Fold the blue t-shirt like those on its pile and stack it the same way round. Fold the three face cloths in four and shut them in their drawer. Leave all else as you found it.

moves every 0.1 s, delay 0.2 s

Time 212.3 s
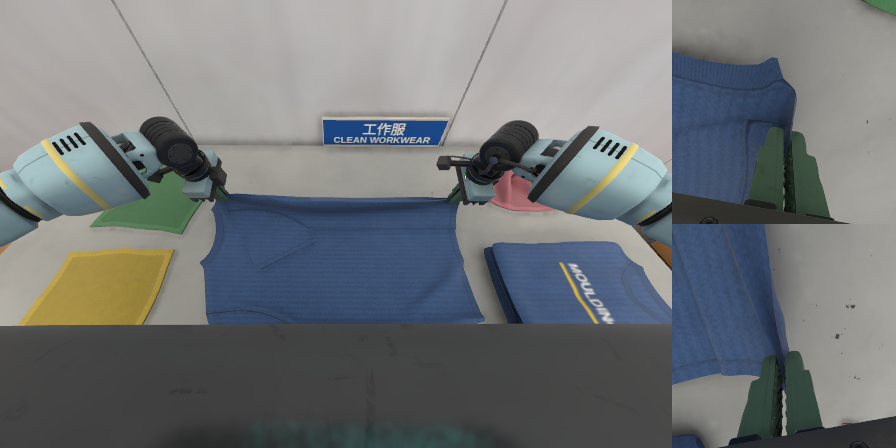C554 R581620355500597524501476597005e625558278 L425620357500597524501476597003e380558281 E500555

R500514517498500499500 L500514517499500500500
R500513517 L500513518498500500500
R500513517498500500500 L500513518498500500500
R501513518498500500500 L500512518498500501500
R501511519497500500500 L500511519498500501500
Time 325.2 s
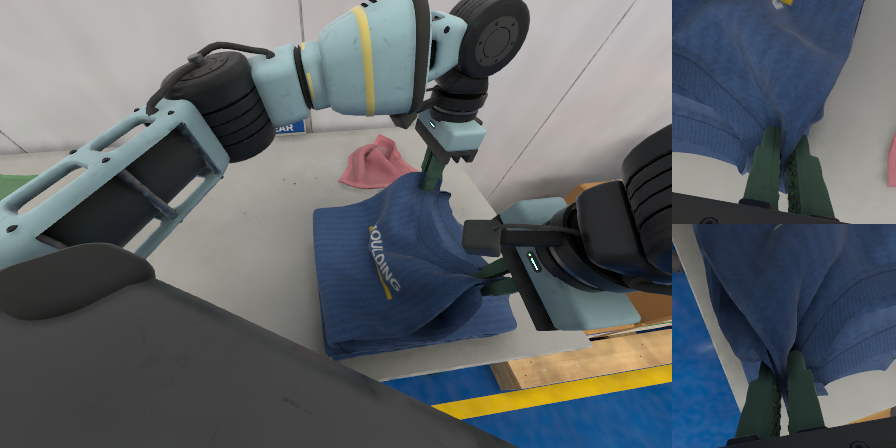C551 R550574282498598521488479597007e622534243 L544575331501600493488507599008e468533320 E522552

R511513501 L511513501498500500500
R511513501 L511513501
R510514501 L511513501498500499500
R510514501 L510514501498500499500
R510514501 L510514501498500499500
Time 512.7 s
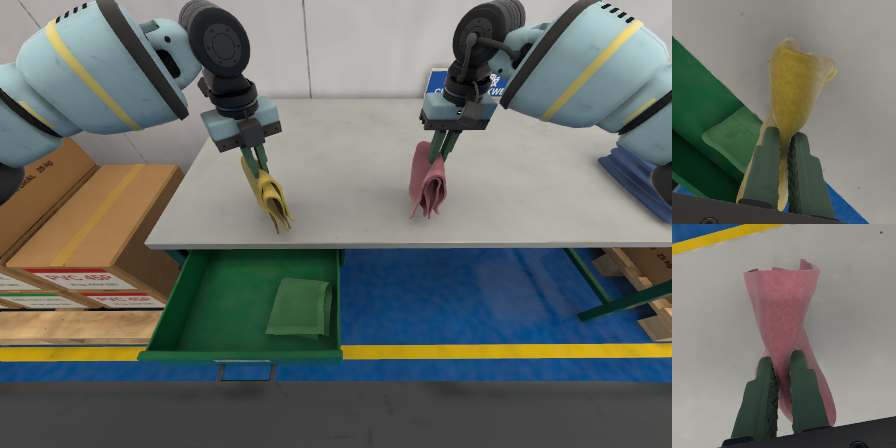C551 R555577354500600500400500500010e600534292 L462577343500600500581500559008e403533294 E500552

R493500488e504497498 L482499491500483500500e483496490
R493499488 L482499492500483500500
R493499488 L482500492499484500500
R493500488 L482501491499484500500
R493499489 L483499492500484500500
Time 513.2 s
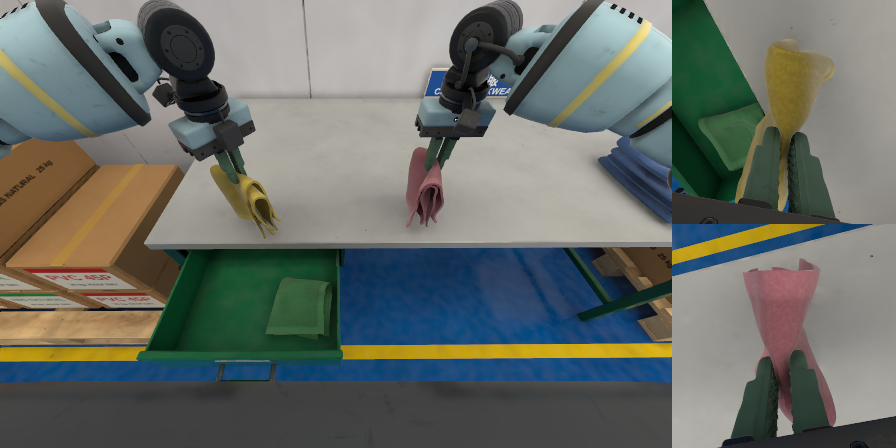C551 R551576348500600500400500500010e603533291 L452576338500600501560499580008e394532288 E500552

R493499488 L483499491500484500500
R493500488 L483499491500484500500
R493500488 L483500491500484500500
R493500488 L483500491499484500500
R493500488 L483500491499484500500
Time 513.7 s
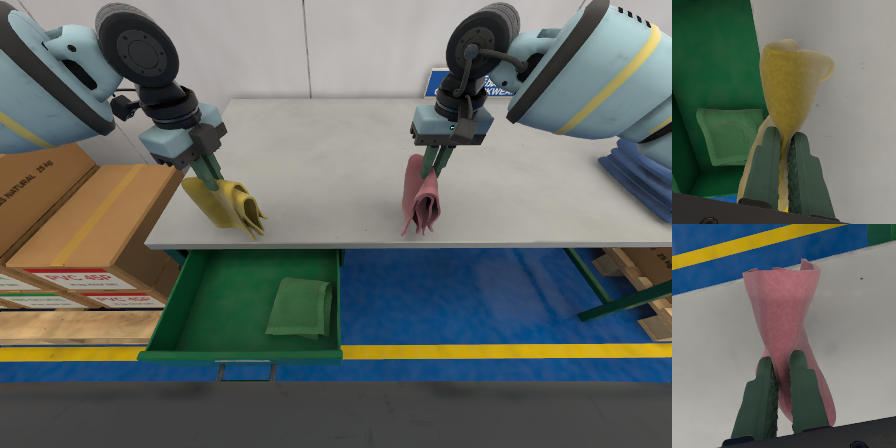C551 R547576341500600500400500500010e605533290 L442576334500600500534500594008e385533283 E500552

R493500488 L483500491500484500500e487497487
R493500488 L483500492500484500500
R492500488 L484500492500484500500
R492501488 L484501491500484500500
R492500488 L484499491500484500500
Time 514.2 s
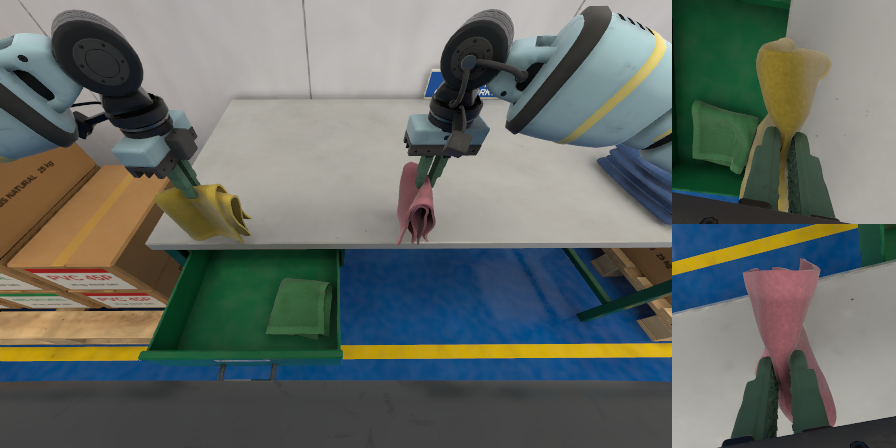C551 R544577335500600500400500500010e606534289 L433577329500600500505500600008e378534276 E500552

R492500487 L483499490500483500500
R492500486 L483500489499483500500
R492500486 L482501489499484500500
R492500486 L482501489500484500500
R491500485 L482500488500484500500
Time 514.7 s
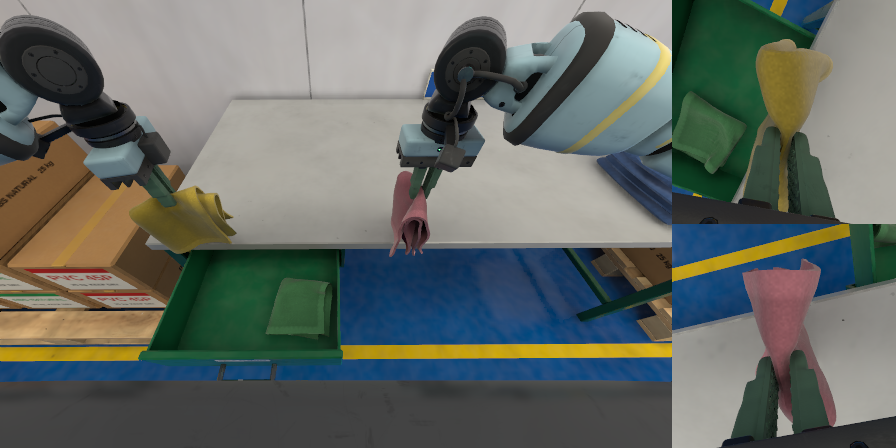C551 R539577328500600500400500500010e606534289 L424577324500600500475500597008e371535269 E500552

R491500484 L482500488500484500500
R491500484 L481501488500484500500
R491500485 L482501488500484500500
R491501485 L482501488499484500500
R491501485 L482501488499484500500
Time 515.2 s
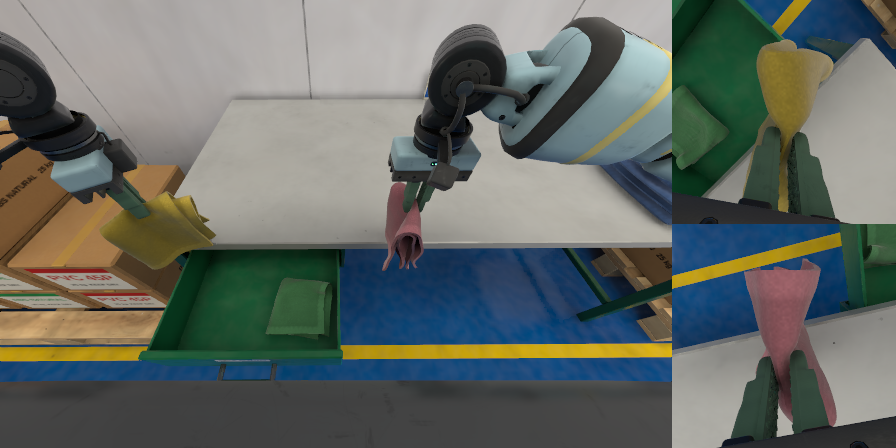C551 R535578320500600500400500500010e606534289 L414578317500600500448500586008e365536259 E500552

R491501486 L483501488500484500500
R490501486 L484502488500483500500
R491501486 L484502489500483500500
R492501486 L485502490500484500500
R492501487 L485502490500484500500
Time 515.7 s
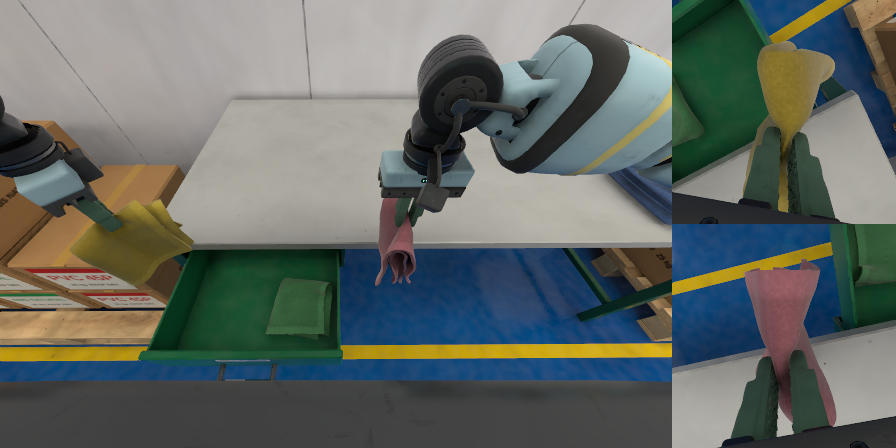C551 R529578312500600500400500500010e604534290 L405578311500600500425500566008e360537249 E500552

R492501488 L487502490499484500500
R492502489e496496502 L488502491499484500500
R493502491e496495502 L489503492500484500500e495502487
R494501492e495499502 L490503493500484500500e497500489
R494501493 L491502495500484500500e498500490
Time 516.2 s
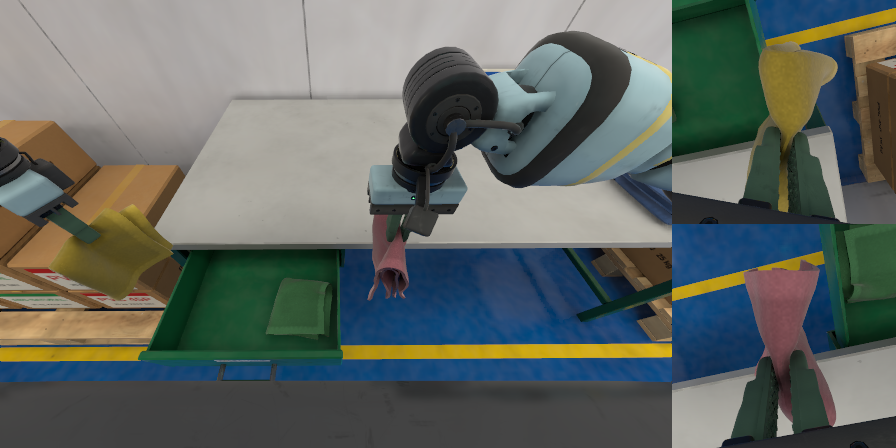C551 R525578305500600500400500500010e601533291 L397579305500600500409500542008e357538241 E500552

R494505494 L492505496500486500500e498501492
R494507496 L494508496500488500500
R495514496 L495515496500490500500
R495523496 L495523497500491500500
R496530496 L496530498500492500500
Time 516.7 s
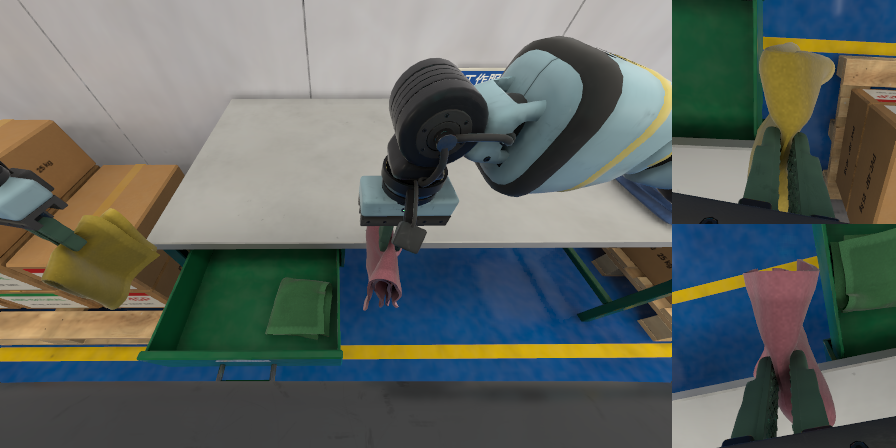C551 R522580301500600500400500500010e599533293 L392581302500600500401500516008e356538235 E500552

R496534497 L497534498500493500500
R496535498 L497534498500493500500
R497533499 L498533499500494500500
R497531500 L500531500500496500500
R498529500 L501528500
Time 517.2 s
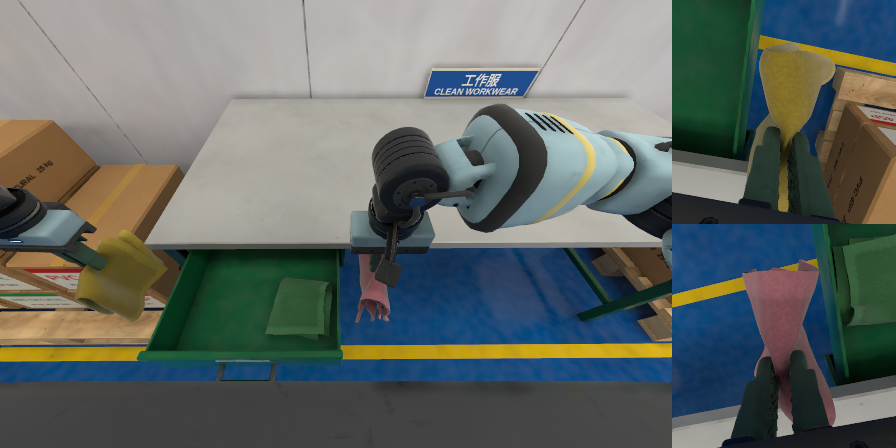C551 R519596300500600500400500500010e597542294 L390597301500600500400500503008e355541232 E500552

R498526500 L501525500
R498523499e498509500 L501523500
R499519499 L502519500
R499513500 L502514500
R500507500 L501507500
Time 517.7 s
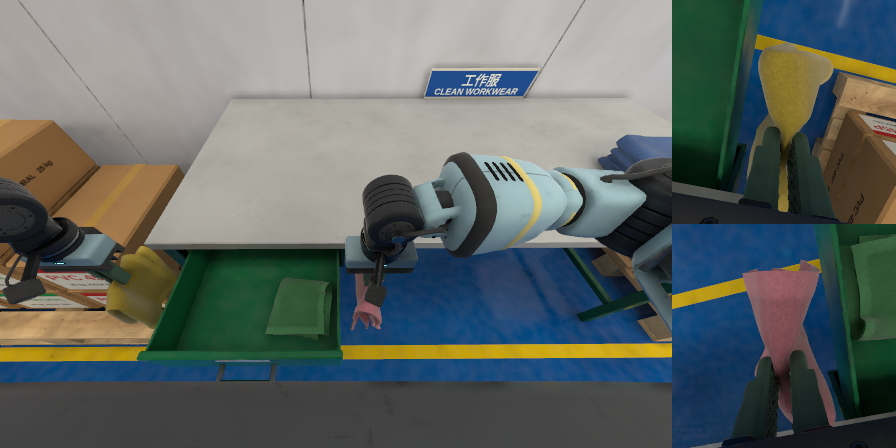C551 R518612300500600500400500500010e595551294 L390613301500600500400500500008e356544234 E500552

hold
R500500500
hold
hold
hold
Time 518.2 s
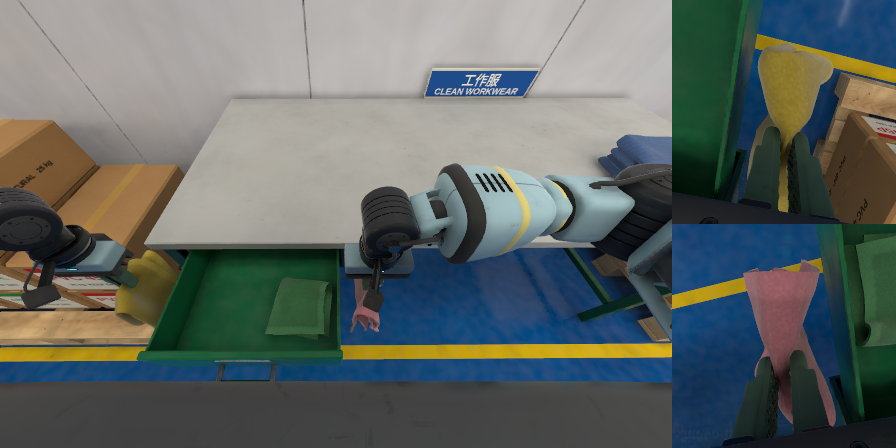C551 R518615300500600500400500500010e595552294 L391616301499600500400499500008e356544234 E500552

hold
hold
hold
hold
hold
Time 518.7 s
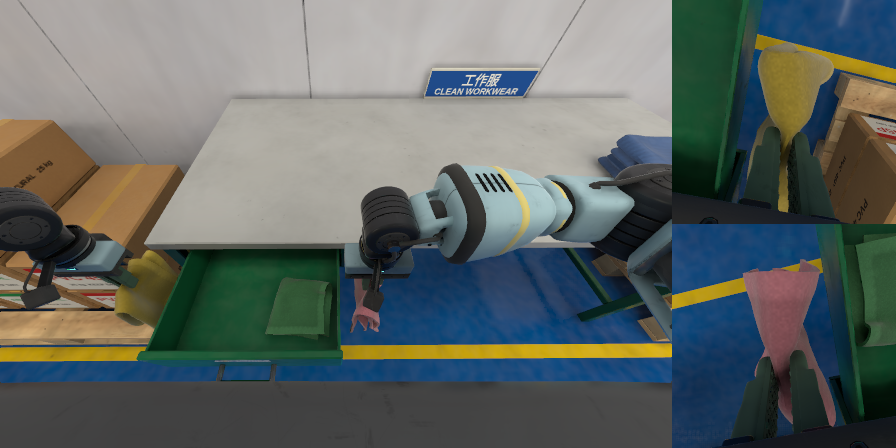C551 R518615300500600500400500500010e595552294 L391616301499600500400499500008e356544234 E500552

hold
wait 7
L503500500
L507500500
L511501500500499501500
L514501500
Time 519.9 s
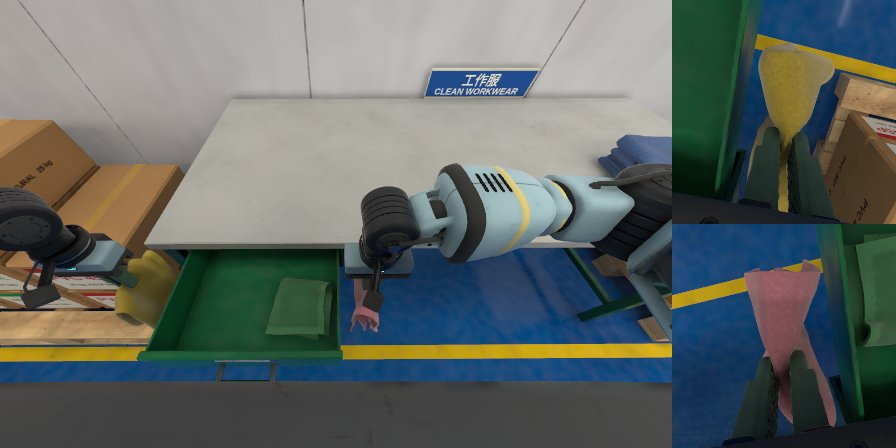C551 R518615300500600500400500500010e595552294 L391616301500600500400500500008e356544235 E500552

L516502501500500502500
L517502500e503498513
L518503500500500502500
L517502501
L517503499500499502500
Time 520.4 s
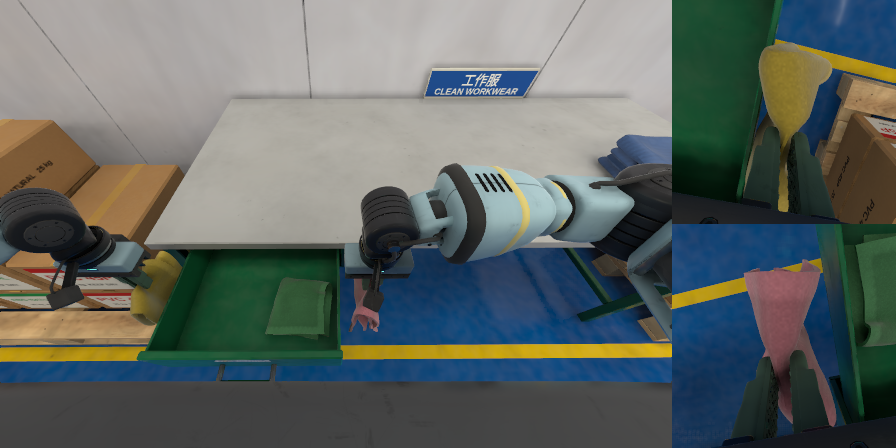C551 R518615300500600500400500500010e595552294 L399617301497600500400497500008e357544240 E500552

L517503500500499502500
L518504500500500503500
L518504500500500503500
L517504500500499503500
L517505500500499503500
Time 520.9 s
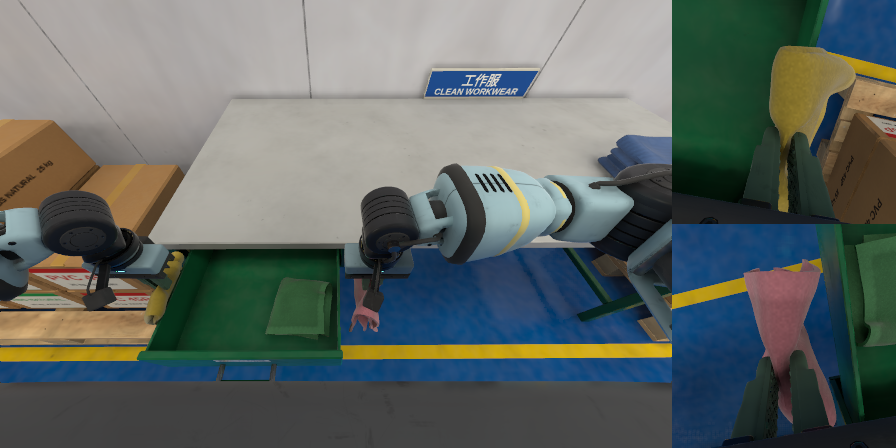C551 R518615300500600500400500500010e595552294 L410619301493600500400493500008e360546249 E500552

L517506500500500503500
L516506500500500504500
L515507500
L514508500500500502500e509502516
L513510500500500502500
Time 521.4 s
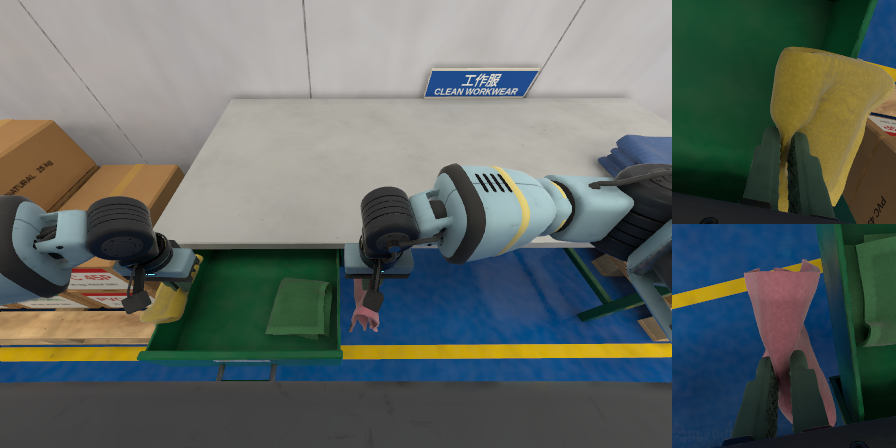C551 R518615300500600500400500500010e595552294 L418622301487599500401487500008e364548257 E500552

L513512500500500502500
L512514500500499502500
L512515500
L511515500500500501500
L509515500
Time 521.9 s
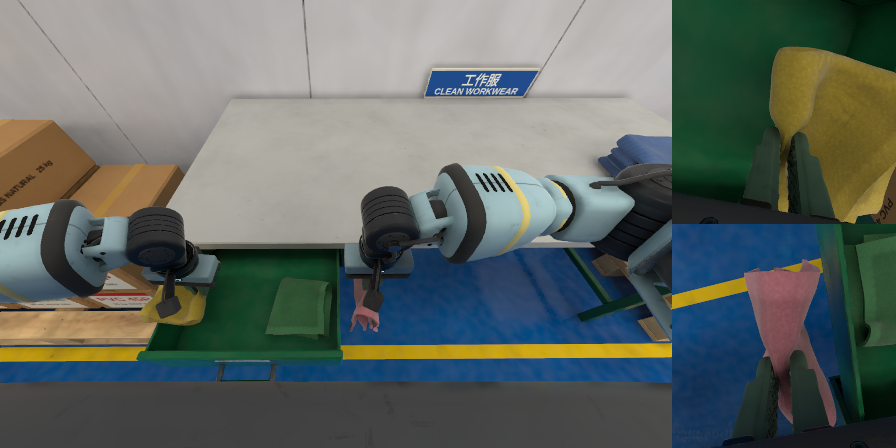C551 R518615300500600500400500500010e595552294 L425627301484599500401484500008e369551265 E500552

L508516500500500501500
L508516501
L508516500
L508516500
L510515500
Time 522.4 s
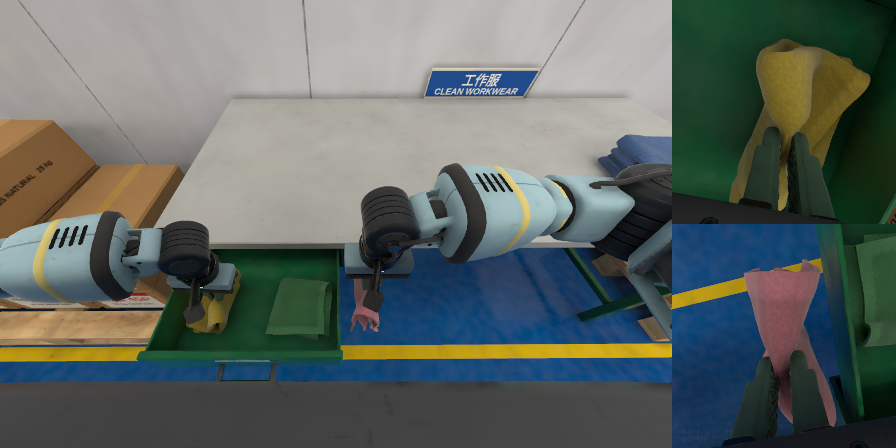C551 R518615300500600500400500500010e595552294 L430636301483599500401483500008e374556270 E500552

L512513500e511507510
L512510500e511505510
L511508501e510505509
L510507500
L508505500
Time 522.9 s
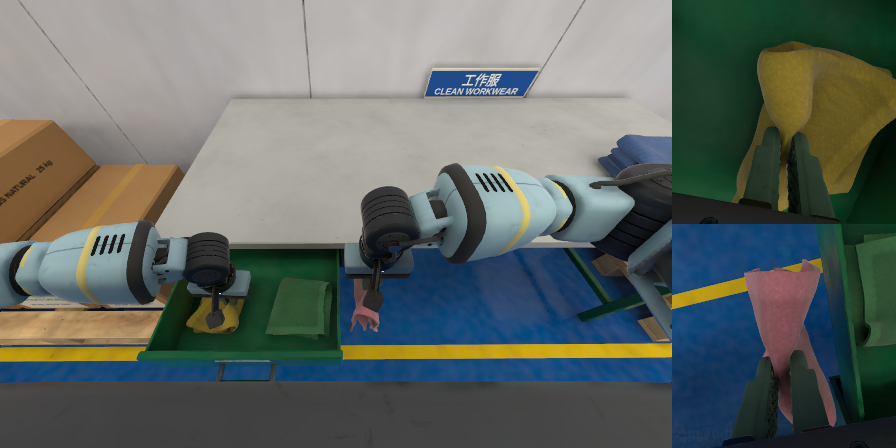C551 R518615300500600500400500500010e595552294 L436643301483598500402483500008e379560274 E500552

L504502500
hold
hold
hold
hold
L502500500500500499510
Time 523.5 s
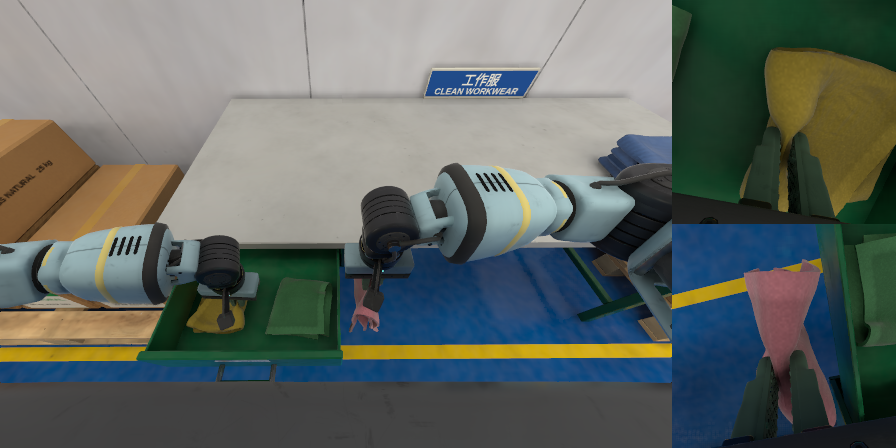C551 R518615300500600500400500500010e595552294 L439645301483599500401483500008e382562276 E500552

L503499500500500498515
L504499500500500498500
L504499500500500497512
L505499500500500497500
L504499500500500497511
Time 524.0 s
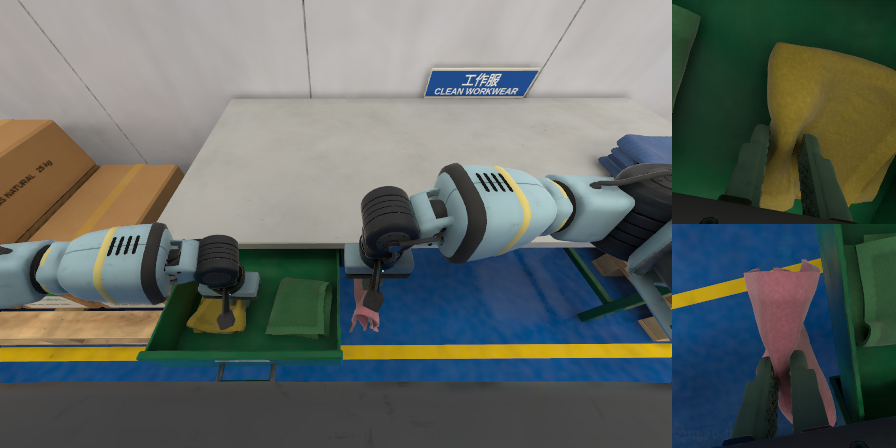C551 R518615299500600500400500500010e595552294 L441645301486599500401486500035e381562276 E500552

L505499500500500497500
L504500500500500497500
L503500500
hold
hold
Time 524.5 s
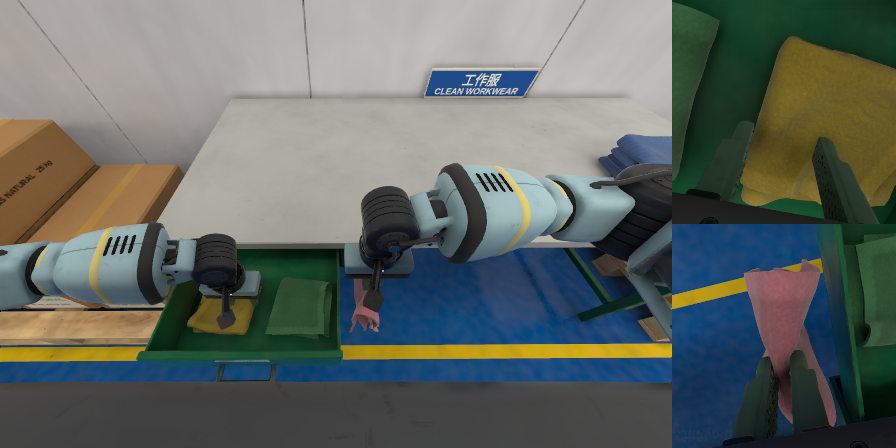C551 R518615299500600500400500500010e595552294 L443645301491600500400491500046e381562275 E500552

hold
L501494500500500499500
L503487500
L503480500500500498500
L503476500500500497500
L502472500500500497500e493485497
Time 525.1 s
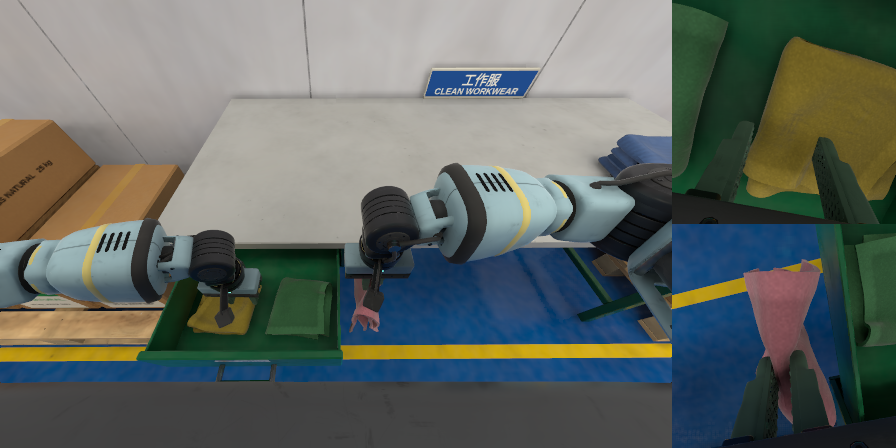C551 R518615299500600500400500500010e595552294 L444641301492600500400492500046e380561275 E500552

L500470500500500497500e493482497
L497468500
L493467500500500499500
L489466500500500499500
L487468500499500498500
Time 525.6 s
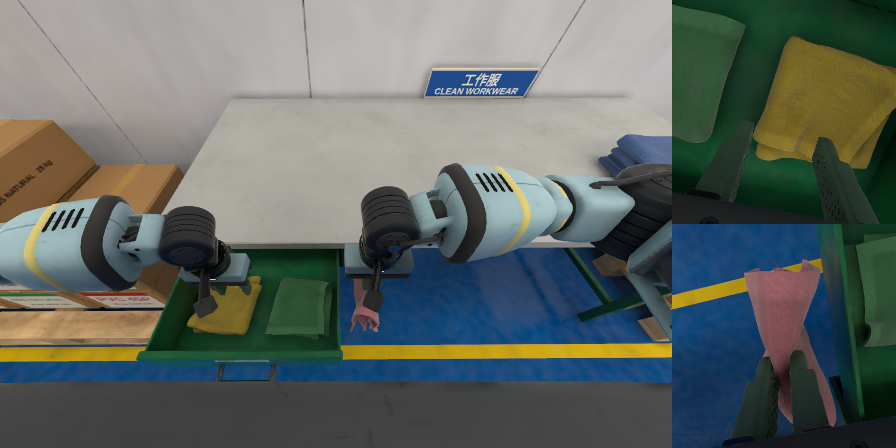C551 R518615299500600500400500500010e595552294 L444625301497600500400497500046e376553273 E500552

L486475501
L484480501500500499490
L482485501
L480489500500500500486
L477491501
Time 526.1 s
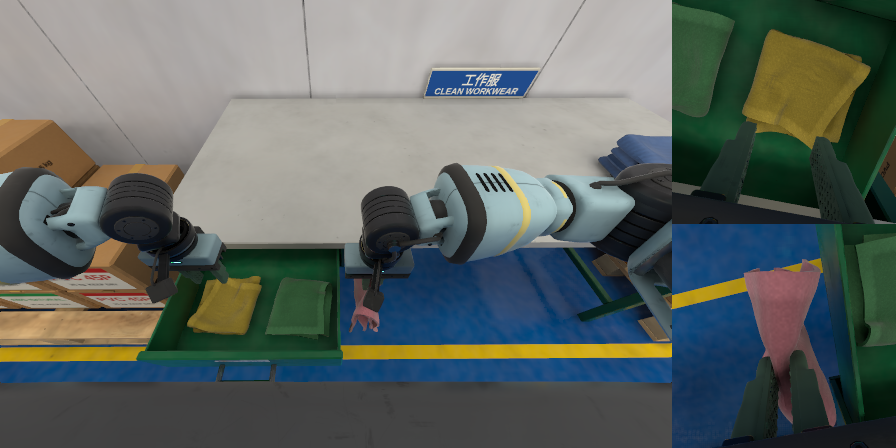C551 R518615300500600500400500500010e595552294 L435610302500600500400500500036e368546264 E500552

L475491501500500500491
L472492501
L469493501500500500492
L467494501
L465495501500500501496
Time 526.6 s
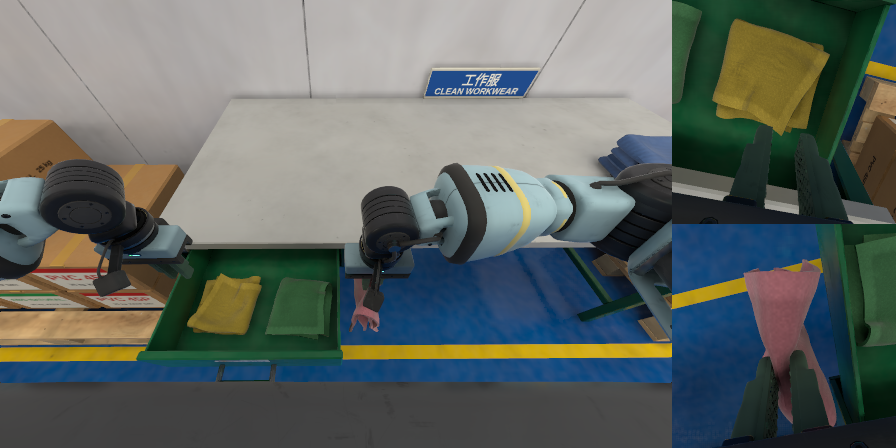C551 R518615300500600500400500500010e595552294 L422606302500600500400500500012e363544255 E500552

L466497501
L469498501500500500495
L473499501
L480499501
L489500500
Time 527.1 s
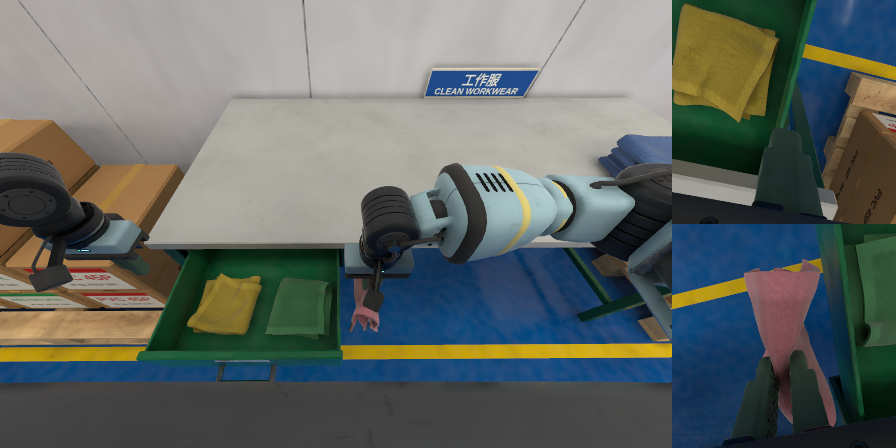C551 R518615300500600500400500500010e595552294 L403604302500600500400500500000e357543241 E500552

hold
L500500500
hold
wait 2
R497500500
R493500500500500500500
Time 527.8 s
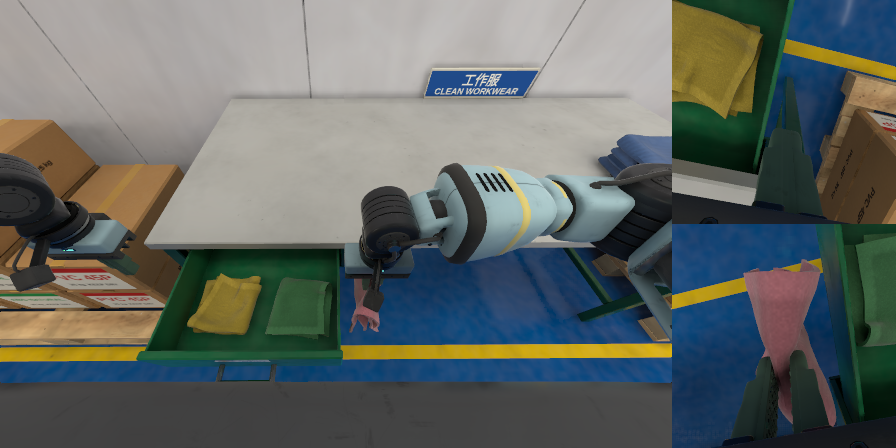C551 R518615300500600500400500500010e595552294 L400604303500600500400500500000e357543239 E500552

R489500499
R487501499500500499500
R485501499
R484501500500500499500
R483501500500500499500
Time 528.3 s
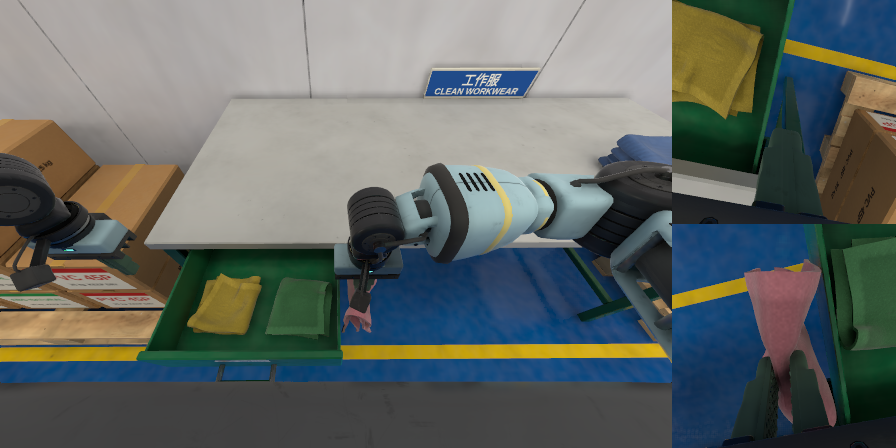C551 R512615299502600500400502500010e589552296 L400604303500600500400500500000e357543239 E500552

R483502500500500499500
R483502499500500499500
R483502500500500499500
R483502500500500498500
R484503500500500498500
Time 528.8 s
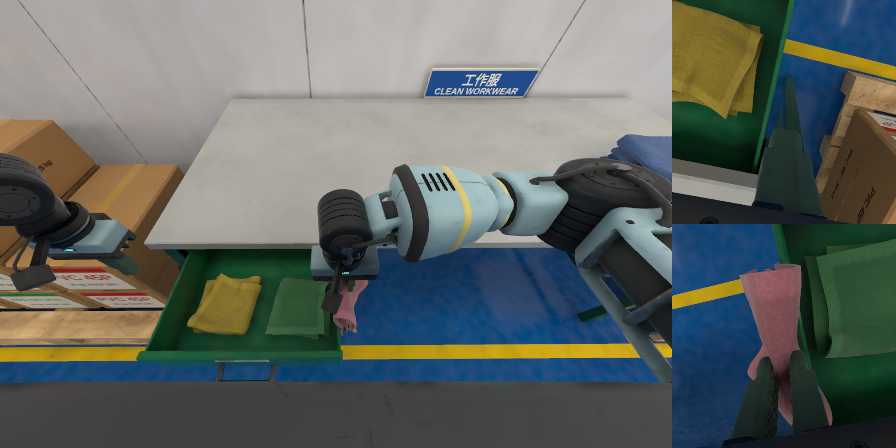C551 R504616299504600500400504500010e580553298 L400604303500600500400500500000e357543239 E500552

R484503500501500498500
R483503500501500497500
R483503500500500497500
R483504500500500497500
R484504500500500498500
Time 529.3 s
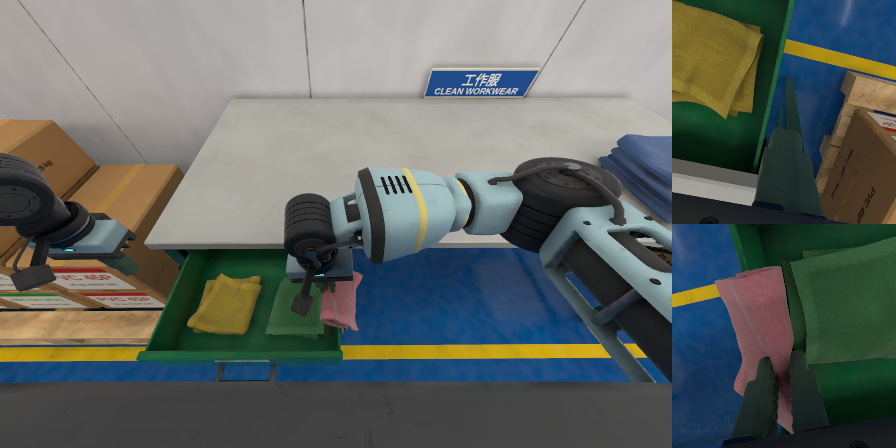C551 R495618299509600500400509499010e569554300 L400604303500600500400500500000e357543239 E500552

R485505500500500498500
R486506500500500498500
R486507500500500498500
R486509500
R487511500500500499500
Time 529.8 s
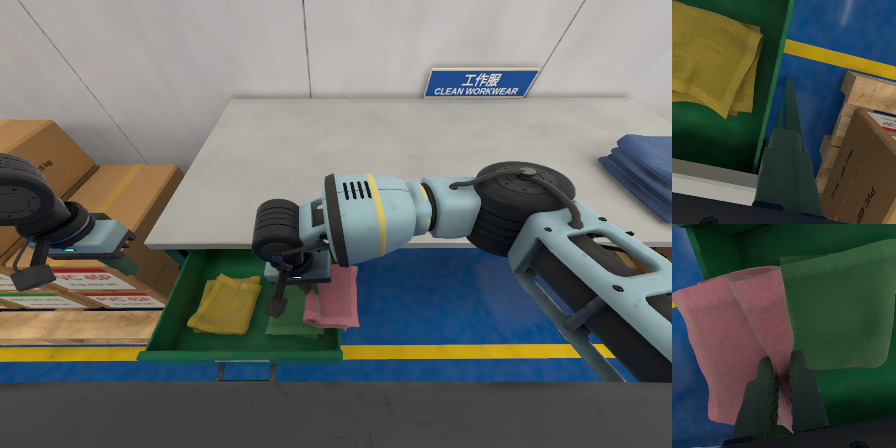C551 R487620299514599500401514500010e557555299 L400604303500600500400500500000e357543239 E500552

R487512500500500499500
R488513500501500498500
R489514500
R489514500
R490514500
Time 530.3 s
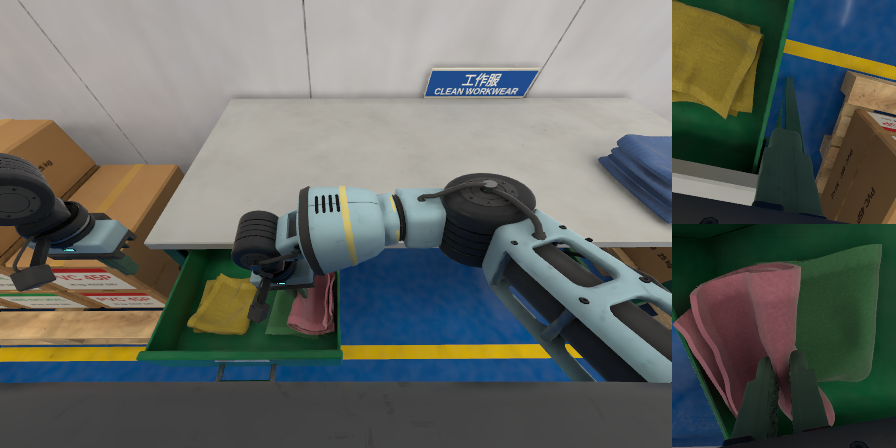C551 R480627299517599500401517500010e548558297 L400604303500600500400500500000e357543239 E500552

R491514500
R491514500
R491514500
R490512500
R490510500
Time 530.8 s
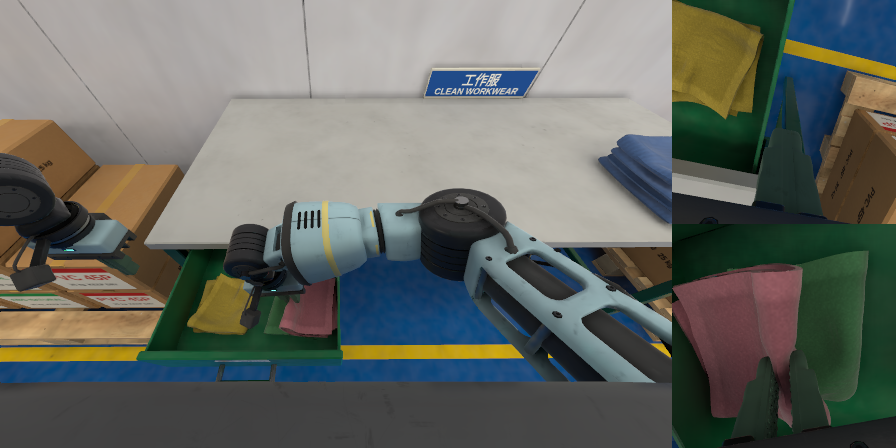C551 R474635299517599500401517500010e540563294 L400604303500600500400500500000e357543239 E500552

R492507500
R494505500
R496503500
hold
hold
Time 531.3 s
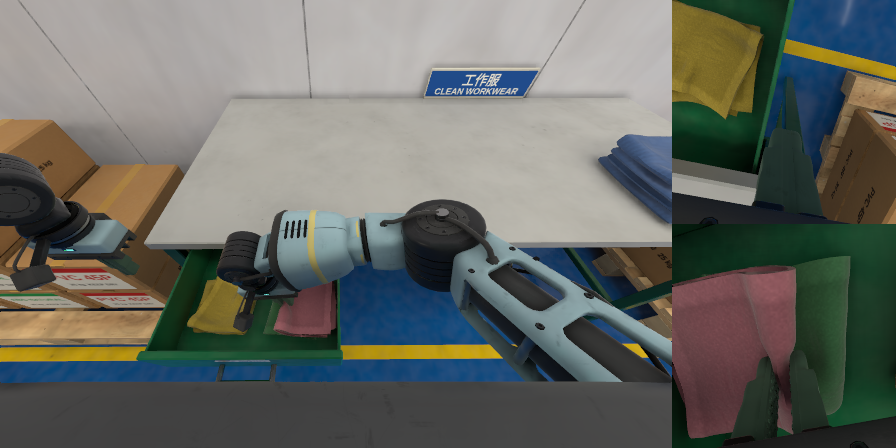C551 R470639299517599500401517500010e536565292 L400604303500600500400500500000e357543239 E500552

hold
R497501500
R493502500
hold
R498500500
hold
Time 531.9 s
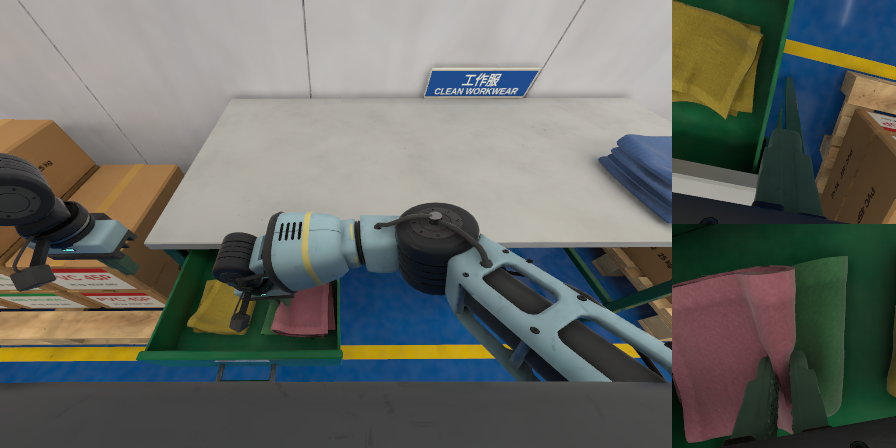C551 R468639299517599500401517500010e534566291 L400604303500600500400500500000e357543239 E500552

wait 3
R500500501
hold
hold
R499500500
hold
R500500500499500500510
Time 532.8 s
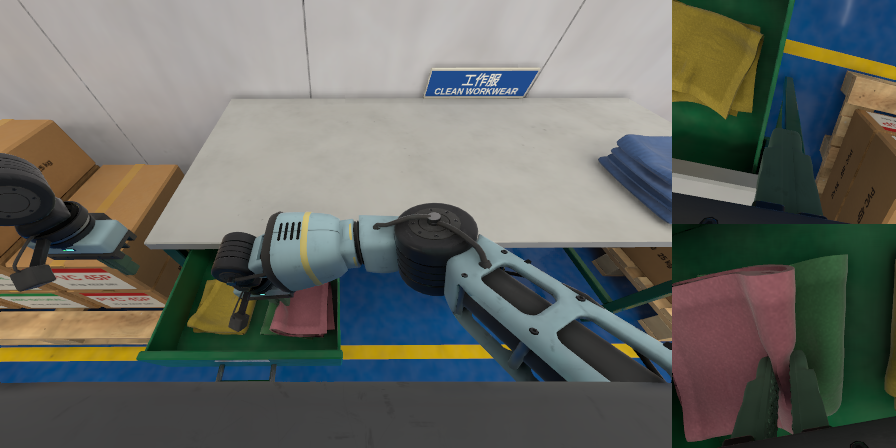C551 R468639299517599500401517500010e534566291 L400604303500600500400500500000e357543239 E500552

R498500500
R497500500500500502500
R496499499500500503500
R496499500500500503514
R495499500500500503500
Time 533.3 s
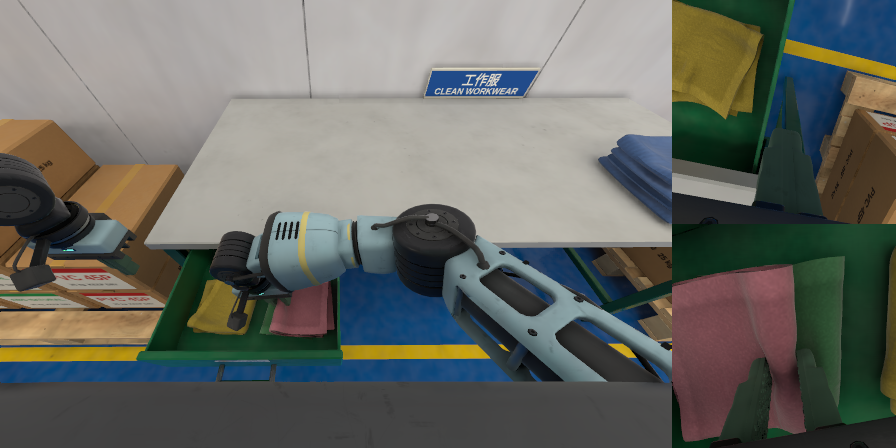C551 R467639299516599500401516499021e534566291 L400604303500600500400500500000e357543239 E500552

R495499500500500503511
R496499500500500503500
R496500500500500503500
hold
hold
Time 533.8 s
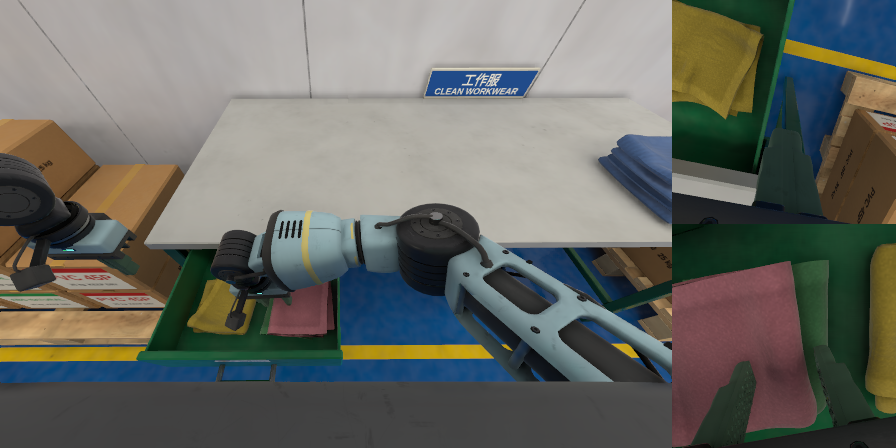C551 R465639299510600500400510499045e535566291 L400604303500600500400500500000e357543239 E500552

hold
hold
R499493500500500501500
R498486500500500502500
R497479501500500502500
R498476500500500503500
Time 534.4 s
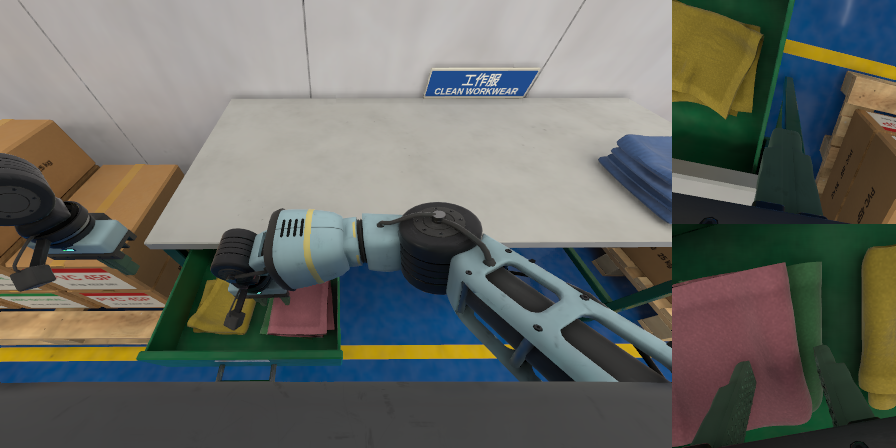C551 R464636299507600500400507499045e536565292 L400604303500600500400500500000e357543239 E500552

R500472500500500503500
R503470500500500503500
R509469502
R516469502500500501500
R521471502500501501500
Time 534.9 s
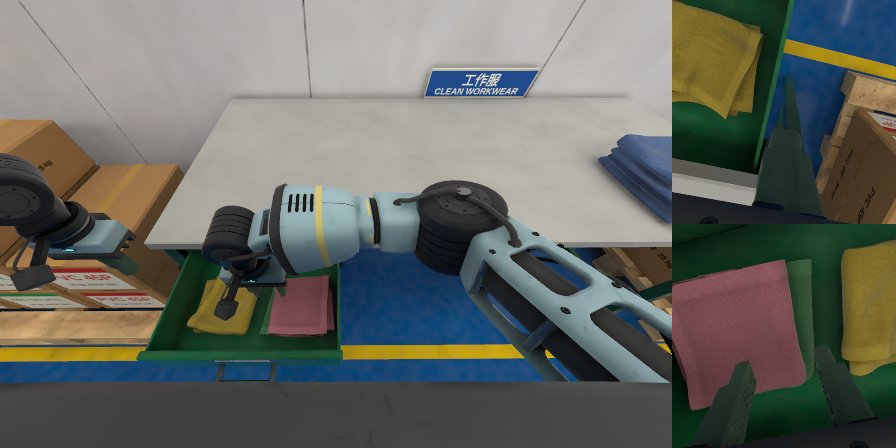C551 R464622299502600500400502499045e539559295 L400604303500600500400500500000e357543239 E500552

R524475502500500502500
R525481502
R525486502499500500504
R524490502
R524492502500500500500
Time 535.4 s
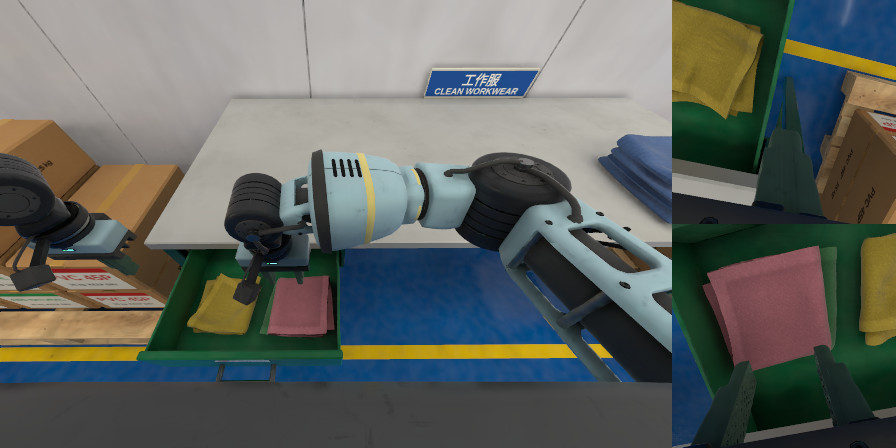C551 R476609300500600500400500499045e553552299 L400604303500600500400500500000e357543239 E500552

R525492501
R526493501500500500504
R527494502
R528494502
R529494502
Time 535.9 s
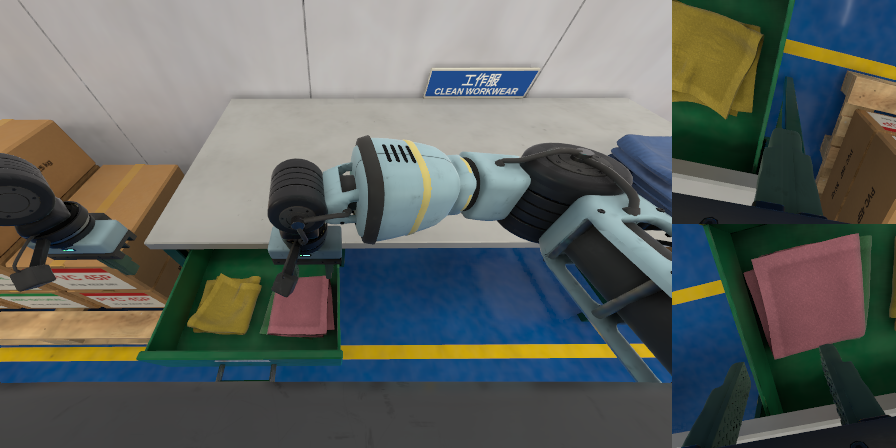C551 R490605301500600500400500500053e567549300 L400604303500600500400500500000e357543239 E500552

R529494502499500500505
R530495501
R531495501
R532496502
R533496502500500499504
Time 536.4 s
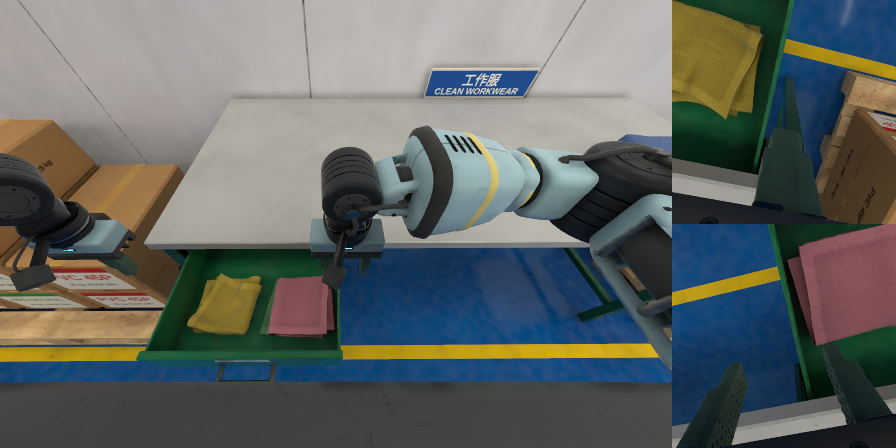C551 R506602302499600500400499499058e583548298 L400604303500600500400500500000e357543239 E500552

R534496501
R535497501
R536498501e534496484
R536498502500500500505e534495482
R537498502e534495480
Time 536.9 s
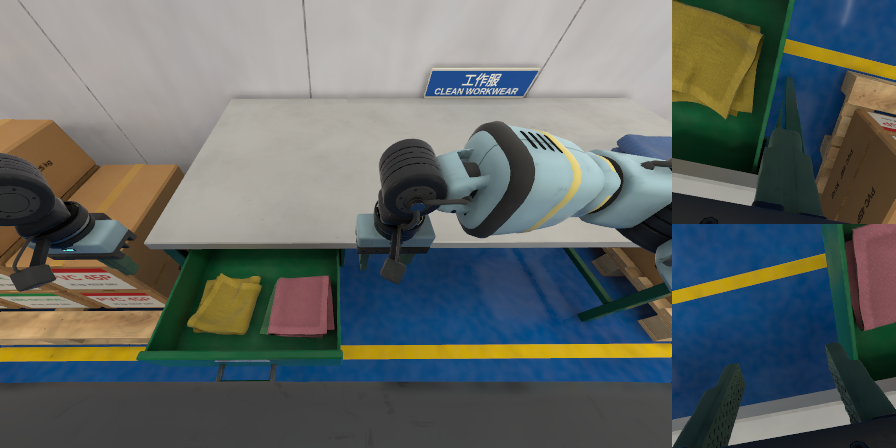C551 R524600303500600500400500499062e600546292 L400604303500600500400500500000e357543239 E500552

R538499501
R536499501
R532499502
R526499501
R520500501500500500503
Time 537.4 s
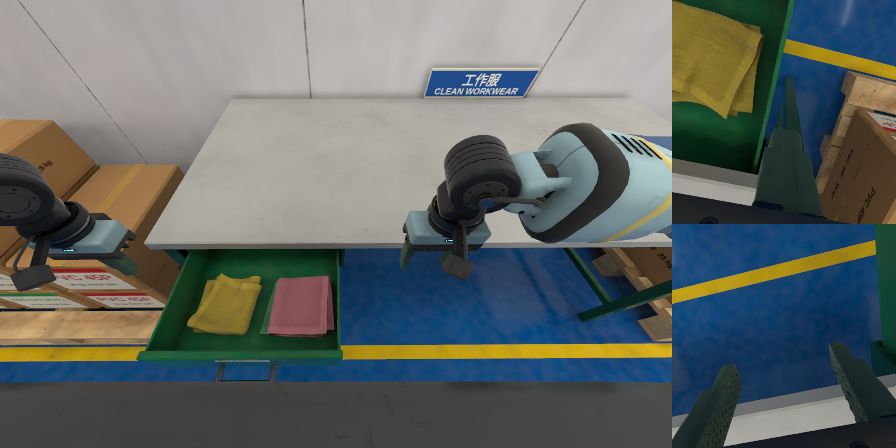C551 R546599304500600500400500499067e620544279 L400604303500600500400500500000e357543239 E500552

R511500501
hold
R500500500
hold
hold
hold
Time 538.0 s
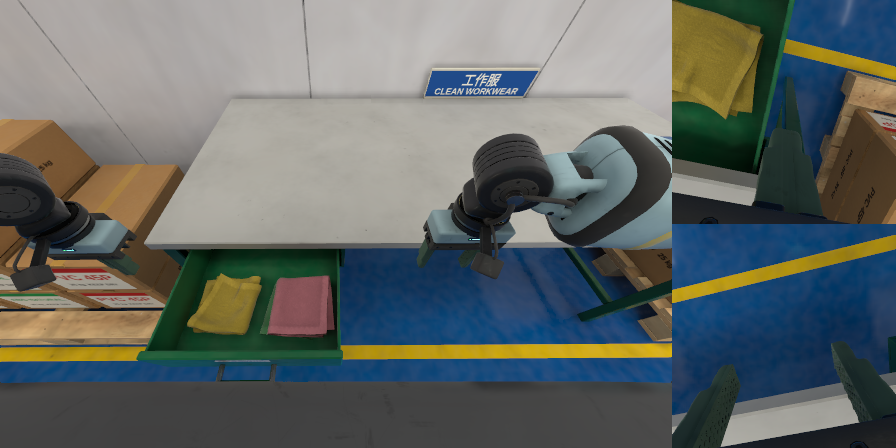C551 R551599304500600500400500499070e624544275 L400604303500600500400500500000e357543239 E500552

B497500500
B486500500
B470500500
B456500499
B447500499
B443500499
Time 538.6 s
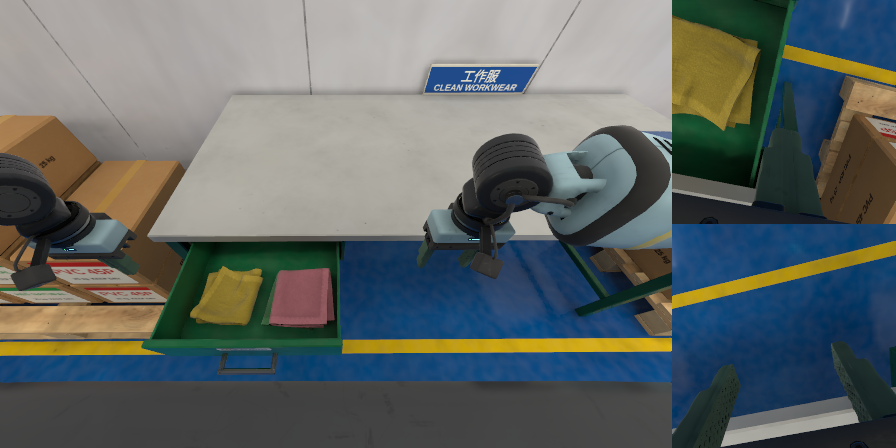C551 R551599304500600500400500499070e624544276 L400604302500600499400500500000e357542240 E500552

B445500500
B451500500
B462500499
B476500499
hold
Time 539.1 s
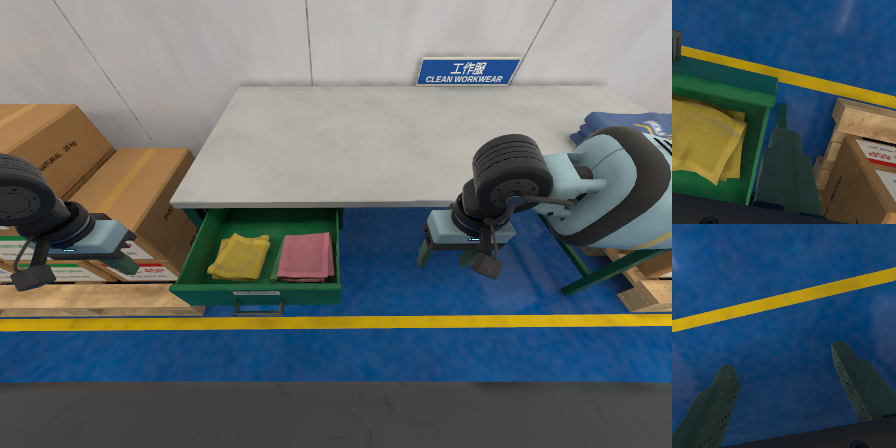C551 R551599305500600500400500499070e624545278 L400603303500600500400500500000e357543242 E500552

hold
hold
hold
hold
hold
